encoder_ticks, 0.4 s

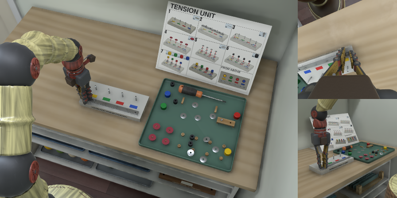R joints -33 10 33 95 0 42 -148, 477 291 54, 0 0 -100, -1 100 0, 15. Torso joints 141. Camera 35 -401 1153, 44 35 -83, 60 -80 -3
1673,2157,2419,3133,2051,2529,365,15,141

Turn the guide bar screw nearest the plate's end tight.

1671,2159,2418,3130,2050,2530,578,7,141
